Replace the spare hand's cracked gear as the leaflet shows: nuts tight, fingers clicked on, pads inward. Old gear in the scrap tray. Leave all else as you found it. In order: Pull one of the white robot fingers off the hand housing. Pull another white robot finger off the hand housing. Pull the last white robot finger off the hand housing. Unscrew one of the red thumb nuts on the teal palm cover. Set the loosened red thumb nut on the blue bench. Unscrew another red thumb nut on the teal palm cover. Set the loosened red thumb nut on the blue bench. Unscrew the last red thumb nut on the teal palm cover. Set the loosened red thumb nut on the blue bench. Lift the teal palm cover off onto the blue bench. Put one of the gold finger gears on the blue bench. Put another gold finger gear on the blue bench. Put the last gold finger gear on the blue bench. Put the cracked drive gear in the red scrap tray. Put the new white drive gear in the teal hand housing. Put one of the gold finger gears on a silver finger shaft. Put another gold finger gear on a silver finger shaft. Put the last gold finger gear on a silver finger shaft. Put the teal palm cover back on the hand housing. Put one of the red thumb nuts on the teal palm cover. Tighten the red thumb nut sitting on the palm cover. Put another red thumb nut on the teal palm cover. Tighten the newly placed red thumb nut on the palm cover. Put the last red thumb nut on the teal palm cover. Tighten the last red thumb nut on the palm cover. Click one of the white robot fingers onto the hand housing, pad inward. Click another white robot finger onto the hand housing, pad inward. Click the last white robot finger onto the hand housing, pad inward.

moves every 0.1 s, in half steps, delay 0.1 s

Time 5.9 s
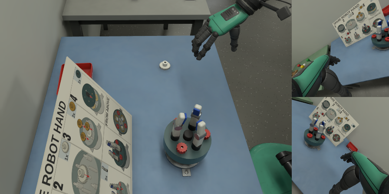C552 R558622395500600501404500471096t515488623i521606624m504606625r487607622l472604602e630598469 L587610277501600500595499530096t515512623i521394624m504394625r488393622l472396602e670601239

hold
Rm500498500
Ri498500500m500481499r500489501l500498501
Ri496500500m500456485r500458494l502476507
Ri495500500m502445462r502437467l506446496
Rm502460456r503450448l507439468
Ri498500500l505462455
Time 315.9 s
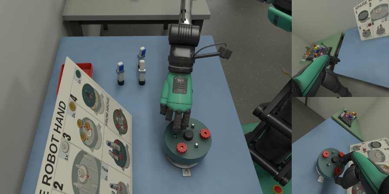C552 R529640347499600503491503400031t515524624i524570625m506569625r490541564l478539558e545583453 L589610271501600500575499567096t515512623i521394624m504394625r488393622l472396602e681601270

R498496499498404499500r500499501l500500501e479540448
R500500500499392497500r500499501
R501500498499384497500
R500498496498380499500e486502387
R501504498500380500500
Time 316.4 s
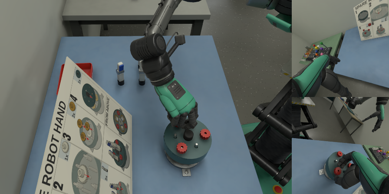C552 R528640347499600502582502443031t515524624i524570625m506569625r490540566l478539559e540590437 L589610271501600500575499567096t515512623i521394624m504394625r488393622l472396602e680601270

R501506498502382501500m500499500e504492379
R501510498503392499500t500504500i500496500m500496500
R499508497502406501500
R500506500503438502500m500495500e512494449
R499500502503474502500t500503500i500496500m500495500
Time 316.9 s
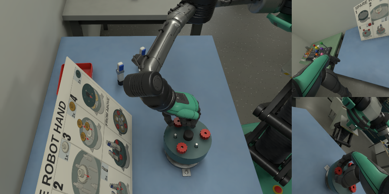C552 R529641346500600501593500536024t515527624i524566625m506566625r490540566l478539559e540590410 L589610271501600500575499567096t515512623i521394624m504394625r488393622l472396602e681601270

R499498502t500503500
Ri500496500m500501500
Rt500505499i499499500m500497499
Rt501514496i499495498m500492497r500500498l501500498
Rt502520493i498491497m499488495r500500497
Rt502516495i499493498m499490496r500500497l501501497
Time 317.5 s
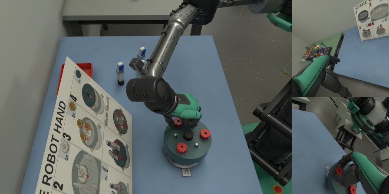C552 R528641347499600502591500541020t515529624i524564625m506564626r490540566l479539559e541589407 L589610271501600500575499567096t515512623i521394624m504394625r488393622l472396602e681601270

Ri499492498m499489496r500500497
Rm500490496r500500497l501500498
Rr500500497l500500498
Rt502516495r500500497l500500498
R498500499500510500500
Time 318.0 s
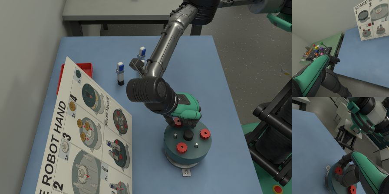C552 R528641347499600502591500541018t515530624i524563625m506563625r490540561l479540555e541589407 L589610271501600500575499567096t515512623i521394624m504394625r488393622l472396602e681601270

R499500502499542502500r500501497l500501498
R499500502499576502500
R499500502500600500500t501519494i498490497m500488495l500501498e488498588
R499500502498614499500t502522493i498489497m500487495r499501499
R499500502498618499500t502523492i498489496l500501499
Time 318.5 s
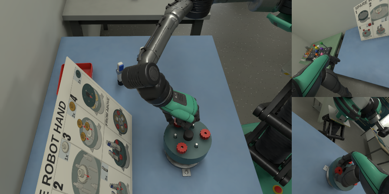C552 R528642347498600503600502494018t516530624i524563625m506563625r490541557l479541552e539589418 L589610271501600500575499567096t515512623i521394624m504394625r488393622l472396602e681601270

R499500502498620499500i498488496r500501499e508498616
R499500502498620499500r500502499
R501500503497616501500
R501500503497606501500e523484574
R502500501498594499500
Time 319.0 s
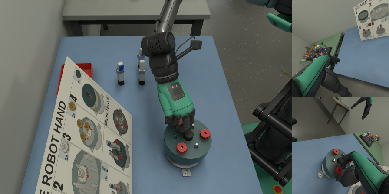C552 R529642347499600503540503408018t516531624i524563625m507563625r490543556l478542551e542588447 L589610271501600500575499567096t515512623i521394624m504394625r488393622l472396602e680601270

R502500501498588499500
R502500501500586500500
R502500501500586500500
R502500501502590501500
R502500501502596501500
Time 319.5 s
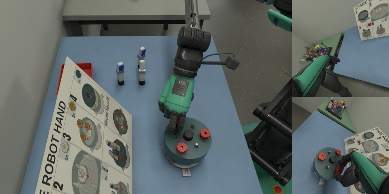C552 R528642347500600502458501409018t516531624i524563625m507563625r490543556l478542551e545585454 L589610271501600500575499567096t515512623i521394624m504394625r488393622l472396602e681601270

R500500500501602503500
R500500500501610503500
R500500500502616501500e481480394
R498500499502620501500
R498500499502614501500
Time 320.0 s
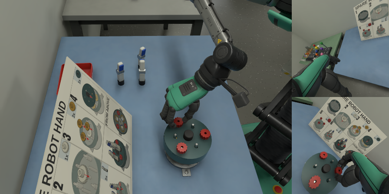C552 R528641346499600500404499473018t516530624i524563625m507563625r490543556l478542551e540582436 L589610271501600500575499567096t515512623i521394624m504394625r488393622l472396602e681601270

R501500498503600499500e505488405
R501500498503578499500t501515496i499494498m499493497e510472427
R501500498502540501500t500502500i500499500m500499500e510470459
R500498500500498500500t501499500i500501500m500501500e506474494
R502494501501456498500t501499500i500502500e501474533
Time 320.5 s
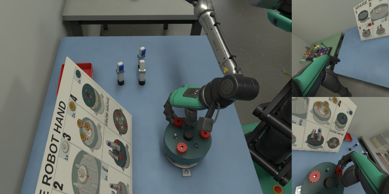C552 R528641346497600501418497558019t515529624i524563625m506563626r490543556l478542551e541578415 L589610271501600500575499566096t515512623i521394624m504394625r488393622l472396602e680601270

R502492501501422498500t501498500i500502500m500501500
R502488501500398500500t500498500i500502500m500502500
R501490503500386500500t500496500i500504500m500506499r500498502l500499502
R501494503498382499500t499497500i500504500r500499504l501498503
R501498503498386499500m500503500r500497504l501497504e514526606
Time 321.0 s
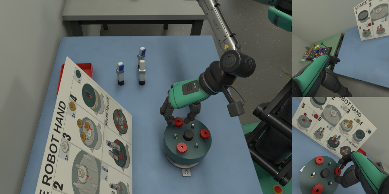C552 R528639346498600501401498488026t516526624i524566625m507567626r490542556l478542551e541576433 L589610271501600500575499567096t515512623i521394624m504394625r488393622l472396602e681601270

R499498502497392501500r500499505l501499505
R500498500497398501500r500500504
R497498501498406499500r500500504l500500503
R499498502498414499500e506508517
R497498501497416498500r500500502l500500502
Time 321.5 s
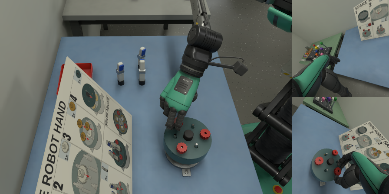C552 R528640347498600503448501415031t515524624i524569625m507570626r490541563l479539557e545583453 L589610271501600500575499567096t515512623i521394624m504394625r488393622l472396602e680601270

R497498501498416499500
R497500501499414497500r500500501
R498500499499408497500
R498500499501398498500
R501498498501388498500
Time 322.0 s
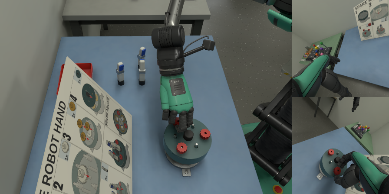C552 R528640347498600502526503404031t515524624i524569625m507570626r490540566l479539560e543585448 L589610271501600500575499567096t515512623i521394624m504394625r488393622l472396602e681601270

R502498497501382498500
R501502498501380498500
R501506498501382498500e500500382
R501508498501386498500t500505500i500496500m500495500
R501508498503398499500m500494500
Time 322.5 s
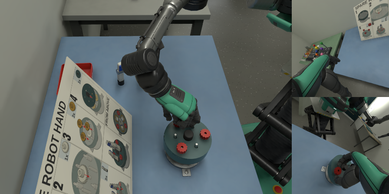C552 R528640347499600501597502476031t515524624i524569625m507570626r490540566l479539560e539588421 L589610271501600500575499567096t515512623i521394624m504394625r488393622l472396602e680601270

R503506499504424500500t500505500i500495500m500494500
R502504501503460502500t500505500i500495500m500499500
Ri499500500
Rt500507498i499497499m500495498l500500499
Rt502516495i498493498m499490496r500500497l500500497
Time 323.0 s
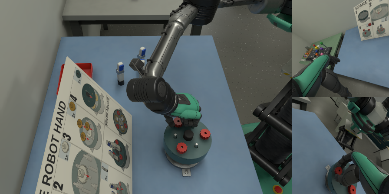C552 R528641347499600502591500542021t515529625i524565626m507565626r490540566l479539560e541589407 L589610271501600500575499567096t515512623i521394624m504394625r488393622l472396602e680601270

R500500500500514500500t503524491i498487496m499486494l501500497e498494508
R500500500500546500500m499486494r500500497
R499498502500578500500t503523491i499487496r500500497l501501498
R501498503500602500500t502523491l500500498e487502590
R501500503500614500500r500500497l500500498
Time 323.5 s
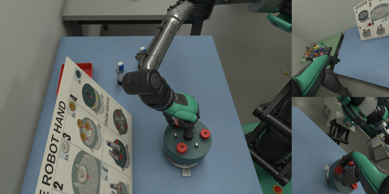C552 R528642347499600503598501520017t516531624i523564625m506563625r490540563l479539557e540589413 L589610271501600500575499567096t515512623i521394624m504394625r488393622l472396602e680601270

R501498503497618501500r500500497l500500498e500496618
R501498503497620501500
R500500500498620499500r500501497l500501498
R500502500500614500500e522490589
R502498501499600502500
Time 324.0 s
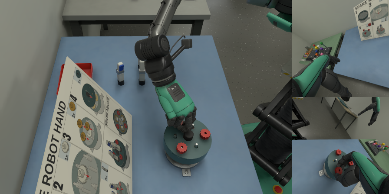C552 R529642347499600503556503417017t515531624i525563625m506563625r490540558l479540553e541588443 L589610271501600500575499567096t515512623i521394624m504394625r488393622l472396602e680601270

R502498501497590501500m500487495r499501499l500501499
R500500500498586499500e512488530
R500498500500584500500 Le504494500
R503500499500584500500r500502499
R501500498500590500500e493496480
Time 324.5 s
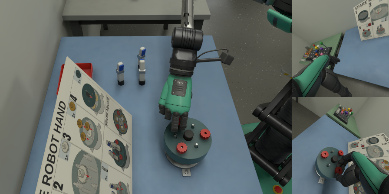C552 R528642347499600502473502404017t515531624i525563625m507564625r490542556l478542551e545584454 L589610271501600500575499567096t515512623i521394624m504394625r488393622l472396602e680601270

R500500500502596501500
R500500500502602501500
R500500500502610501500
R498500499502618501500e481478394
R498500499502620501500
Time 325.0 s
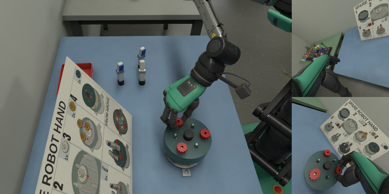C552 R528642347499600500412499453017t515531624i525563625m507563625r490543556l478542551e541582442 L589610271501600500575499567096t515512623i521394624m504394625r488393622l472396602e681601270

R498500499503614499500
R500500500503602499500t503525491e504496403
R500500500503578499500t502516495i498494498m499493497e509480429
R500498500503540499500t501503500i500499500m500499500e508480463
R500496500501500498500t500499500i500501500m500501500e506474494
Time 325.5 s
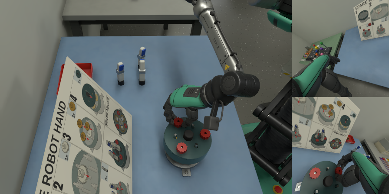C552 R528641346497600500413497549017t515530624i525562625m507563625r490543556l478542551e540579416 L589610271501600500575499567096t515512623i521394624m504394625r488393622l472396602e681600270

R502494501501458498500t500499500i500502500m501501500e503472527
R502492501501422498500t500499500i500502500m500502500
R501490503501398498500t500498500i500503500m500502500
R501490503500386500500t500495499i500505500m500505499r500498502l500499502
R501494503498382499500t500496500r500499504l501497503
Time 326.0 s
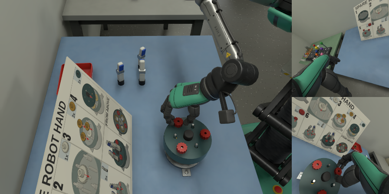C552 R528640346498600501401498510024t515527624i525565625m507566626r490543556l478542551e541575427 L589610271501600500575499567096t515512623i521394624m504394625r488393622l472396602e681601270

R502498501498384499500t500498500i499503500m500503500r500498507l501498505e514528606
R501500503498392499500
R499498502498400499500r500500504l500500502
R497498501498406499500r500500502l500500502
R497500501498412499500r500500502e506506522
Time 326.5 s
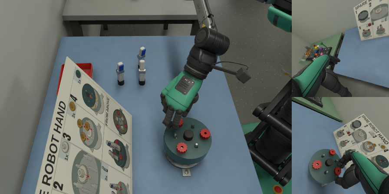C552 R528640347499600503433501426031t515524624i524570625m507570625r490541563l479539556e544582451 L589610271501600500575499567096t515512623i521394624m504394625r488393622l472396602e681601270

R497500501497416498500l500500502
R497498501497416498500r500500502
R498498499498416499500r500499501
R498498499501412498500l501500501
R500500500501400498500
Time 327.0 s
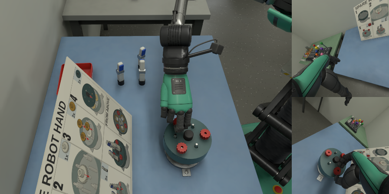C552 R528640347498600502517503402031t515524624i524570625m507570625r490541566l478539559e544584451 L589610271501600500575499567096t515512623i521394624m504394625r488393622l472396602e681601270

R501500498499390497500
R499500497499384497500
R499500497501382498500
R501506498503380499500e500504379
R503510499503384499500t500504500i500497500m500496500
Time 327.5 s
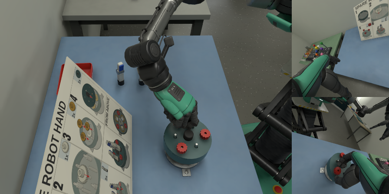C552 R528640347499600501593502463031t515524624i524570625m507570625r490540566l479539560e539588428 L589610271501600500575499567096t515512623i521394624m504394625r488393622l472396602e681601270

R503508499503398499500t500505500i500496500m500495500
R503506499503420499500i500496500m500495500e515496432
R500504500502456501500t500504500i500496500m500495500
R500500500t500504500i500496500m500497500
Rt500504500i500501500m500500499
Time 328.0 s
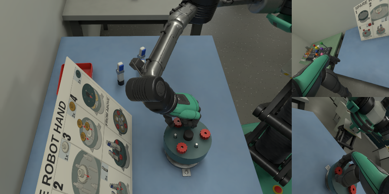C552 R528641347499600502591500541022t515528624i524566625m507565626r490540566l479539560e541588407 L589610271501600500575499567096t515512623i521394624m504394625r488393622l472396602e681601270

Rt501506498i499497499m499496498
R500500500502508501500t502516495i499492498m499491497r500500497l500500498
R500500500500528500500t503524491i498487496m499486495
R499500502500554500500r500500497l501500497
R501500503500584500500t502524492i498487496m500487495r500500497l501501497e488502572
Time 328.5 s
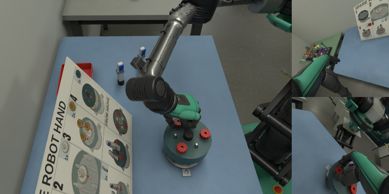C552 R528642347499600502594500533018t515531624i524564625m506564625r490540564l479539558e541588409 L589610271501600500575499567096t515512623i521394624m504394625r488393622l472396602e681601270

R501500503500606500500t502523491r500500497
R499500502498614499500t502524491r500500497l500500498e496500614
R499500502498616499500i498488496r500500497l500500498
R501500503500616500500e513492612
R499502502499614502500r500501498l500501498
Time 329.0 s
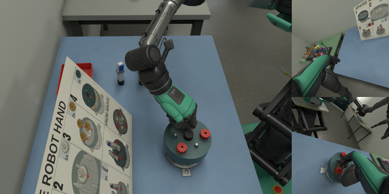C552 R529642347499600503583502444017t514531624i524563625m507563625r490540559l479540554e539588433 L589610271501600500575499567096t515512623i521394624m504394625r488393622l472396602e681600270

R500502500499606502500
R502500501500596500500
R502500501498590499500r499501499l500501499e517482542
R502500501497588501500
R502500501499586502500
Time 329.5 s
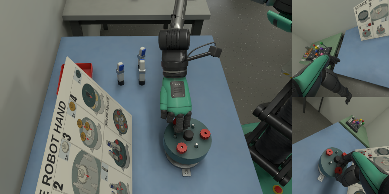C552 R528642347499600503501503400017t515531624i524563625m506563625r490541557l478541552e544586452 L589610271501600500575499566096t515512623i521394624m504394625r488393622l472396602e681600270

R502500501500586500500r500501499l500501499
R500500500503588499500e490512478
R500500500503594499500
R500500500502606501500
R500500500501602503500
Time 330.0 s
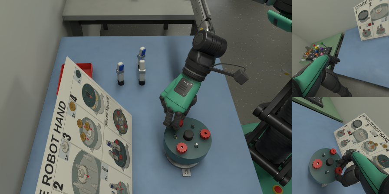C552 R528642347499600501427500431017t514531624i524563625m507563626r490542556l478542551e543586450 L589610271501600500575499567096t515512623i521394624m504394625r488393622l472396602e681601270

R499500502502582501500
R497498501502556501500
R497498501502528501500t508524491r500501500
R499498502
hold
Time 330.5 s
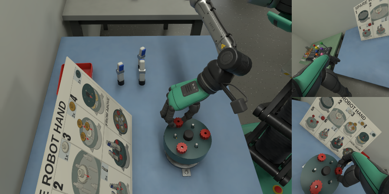C552 R528641346497600500401497488017t510531624i524562625m507563625r490542556l478542551e540585435 L589610271501600500575499567096t515512623i521394624m504394625r488393622l472396602e681600270

Rt510525491
R499498502501510498500
R500498500501532498500
R500500500501548498500t510525490e498492448
R500500500501554498500
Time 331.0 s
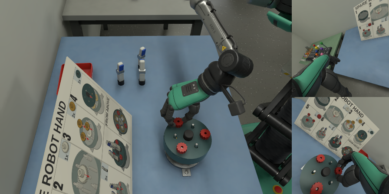C552 R528641346498600500400498499017t511531624i524562625m507563625r490543556l478542551e539585432 L589610271501600500575499567096t515512623i521394624m504394625r488393622l472396602e681600270

R500498500502544501500
R500498500502522501500
Rt510525491m499486494
hold
R501500503
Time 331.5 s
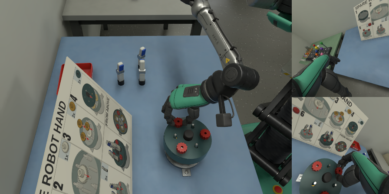C552 R528641346497600501404497527017t512531624i524562625m507564626r490543556l478542551e539584423 L589610271501600500575499567096t515512623i521394624m504394625r488393622l472396602e681600270

Rt506514496i499494498m499492497
Rt500501500i500499500m500499500
R499490502t500499500i500501500m500501500
R499472502t500499500i500502500m500502500
R502464501t500499500i499502500m500502500
Rt501497500i500504500m500504500r500499501l500499501
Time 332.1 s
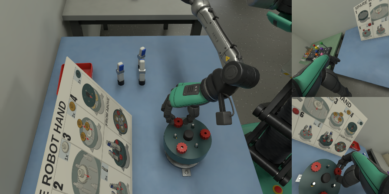C552 R528640346498600501404497527021t512528624i525563625m507565626r490543556l478542551e539583424 L589610271501600500575499567096t515512623i521394624m504394625r488393622l472396602e681600270

R500494500t502495500i500505500m500505499r500498504l501498504
Ri500504500l500499503
Rt502498500r500499507l501498505
Rt501499501i499503501m499500500r500500502l500500501
Rt501492502i499510503m499491495r500500501
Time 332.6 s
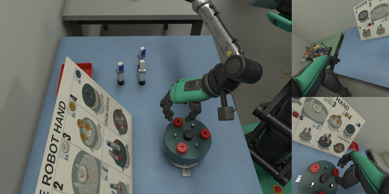C552 R528636346498600501404497528030t514524624i524569625m507570625r490541561l478540555e539582424 L589610271501600500575499567096t515512623i521394624m504394625r488393622l472396602e681600270

Rt500480502i496523502m499479480r500500501l500500499
Rt501471499i494530498m500474461r500500502l500500501
Rt500472497i494525496m500483461r500500502l501498503
Ri495514497m500497475r500500502l501499504
Rt500492498m501499490r500500502
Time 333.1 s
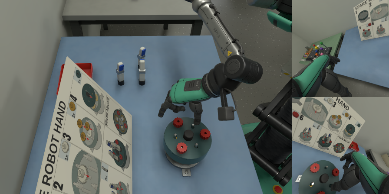C552 R528636346498600501404497528055t515500626i519597626m505544594r490541564l478540556e539582424 L589610271501600500575499567096t515512623i521394624m504394625r488393622l472396602e681600270

Rm501500495
Rm501500496
hold
hold
hold
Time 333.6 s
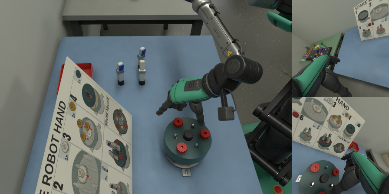C552 R528636346498600501404497528071t515488623i516604624m506544574r490541566l479539559e539582424 L589610271501600500575499567096t515512623i521394624m504394625r488393622l472396602e681600270

R490490524500496500500t500505501i499499500
R477484551500492500500t500511502i499493501
R464486581498488499500t500516501i500489501
R456494602500486500500t500513500i500491499e519506621
R451500610500484500500t500510500i500495499
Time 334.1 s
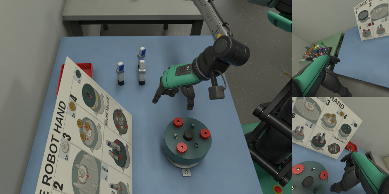C552 R524634356498600501403498523056t515498625i515595627m506544574r490541566l479539559e540583436 L589610271501600501575499567096t515512623i521394624m504394625r488393622l472396602e681600270

R451502610500484500500t500511500i500494499
R451502610500484500500t500513500i500489500
R452502609500484500500t500511500i500489500
R452504609500484500500t500509500i500488500
R455502604500484500500t500500499i500497500
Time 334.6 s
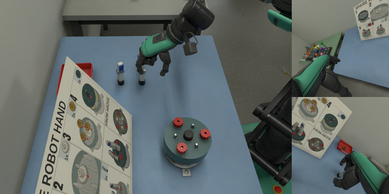C552 R509635389499600501400499506028t515518625i515579626m506544574r490541566l479539559e553589469 L589610271501600500575499567096t515512623i521394624m504394625r488393622l472396602e681600270

R465502584502488501500t501509498i501489498m500500498r500500498l500500499e558524555
R474502559502492501500t500501500i500496500m499500500r500499500l500500501e541520533
R484500530t500504500i500494499l501500500
Rt500512498i501487497m500500498r500500498l500500498
R500500500500500500500t500502500i500498500m501500500r500500501l500501500
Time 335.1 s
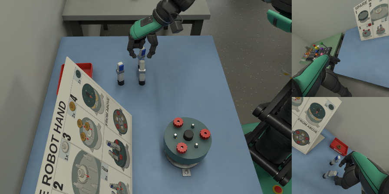C552 R502635406499600501400499498018t515524624i515569625m506544574r490540565l479539559e567595483 L589610271501600500575499567096t515512623i521394624m504394625r488393622l472396602e681601270

Rt500496501i499505501m500500501l500500501
R502502501m500500502
R502508501500502500500
R503518499500504500500
R501526498
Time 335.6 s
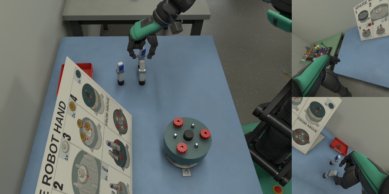C552 R502637406499600501400499499020t515523624i515571625m506544574r490540566l479539560e567595483 L589610271501600500575499567096t515512623i521394624m504394625r488393622l472396602e681601270

R500532500
R500534500
R502532501t500504500i500498500
R502520501t500506500i500496500
R500506500t500506500
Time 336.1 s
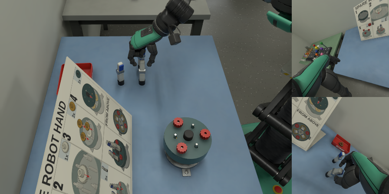C552 R502645406499600501400499499018t515524625i515570625m506544574r490540566l479539560e567595483 L589610271501600500575499567096t515512623i521394624m504394625r488393622l472396602e681601270

R500500500500498500500t500505500i500496500
Rt500505500i500496500
Ri500496500
R500500500500498500500t500504500i500496500
Rt500504500i500496500
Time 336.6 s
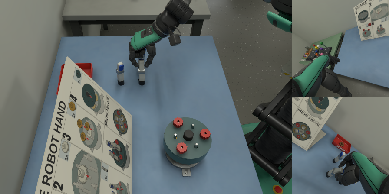C552 R502645406499600501400499498007t515532625i515565625m506544574r490540566l479539560e567595483 L589610271501600500575499567096t515512623i521394624m504394625r488393622l472396602e681601270

Rt499502500i500496500
Rt500507498i501493498r500500499
Rt502521491i503480492m500500497r500500497l500500498
R500498500t504534484i506469485
R500490500t505536482i507467483m500500497r500500497l501500497
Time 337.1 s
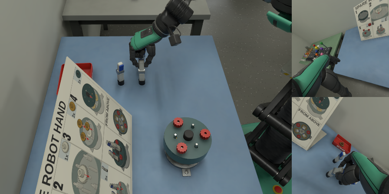C552 R502646406499600501400499497003t515534624i515562625m506544573r490540565l479539559e567595483 L589610271501600500575499567096t515512623i521394624m504394625r488393622l472396602e681601270

R502480497i507466482m500500497r500500497
R512458479500496500500m500500497r500500497l501501497
R523436458500492500500m500500497r500500497
R535432430499486502500m500500497r500500497l500500498
R545440408500480500500m500500497r500500497l500500498
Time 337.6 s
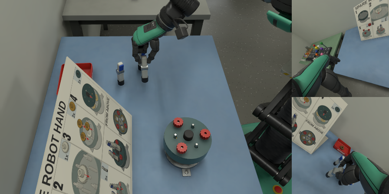C552 R504637401499600501400499495002t515535624i516561625m507544569r490540561l479540555e565594481 L589610271501600500575499567096t515512623i521394624m504394625r488393622l472396602e681601270

R550446399500478500500
R550452395500478500500m500500497r500501498l500501498e445468435
R552454396500478500500e447460429
R552454396499480502500e452460420
R552456396499480502500m500501498r499501499l500501499e463460418
